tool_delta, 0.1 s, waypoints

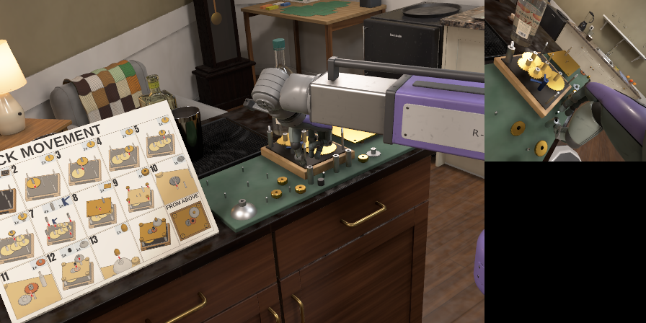R 91 515 1012, 0 100 0, 72 0 70, 25, tips 15 27 122, 23 67 123, 7 68 123, -9 32 79, -18 32 70. Base. Camera 599, -5 45 89, 99 12 0

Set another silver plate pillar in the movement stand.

R502499522500500499499t500500500i500500500m500499500r500500500l500500501 B500499500
